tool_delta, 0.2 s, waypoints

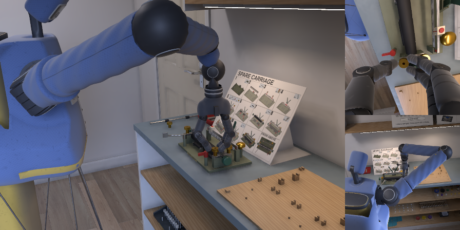R 121 502 1224, 0 100 1, 100 0 10, 20, tips 0 -22 176, 15 20 178, -15 20 177. Base. Camera 597, -1 30 95, 100 5 0

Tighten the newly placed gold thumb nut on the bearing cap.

R500500500500500499503t500499500i500503500m500501500 B500500500
